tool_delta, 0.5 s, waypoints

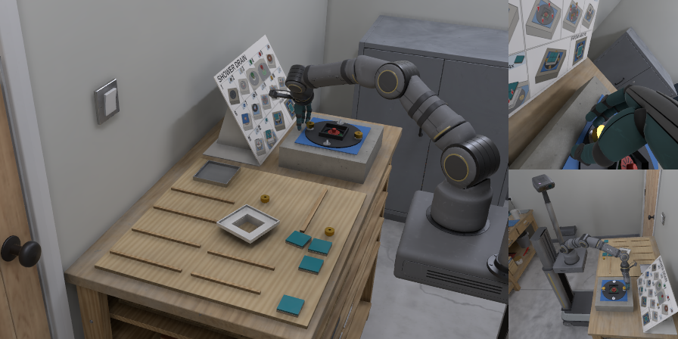R 161 847 1744, 0 100 0, 36 0 93, 35, tips 12 16 105, 18 62 106, 3 64 106. Base. Camera 947, 1 50 86, 100 -2 0

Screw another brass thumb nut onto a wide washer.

R456502501500500501513t500493500i500506500m500508498 B500500500
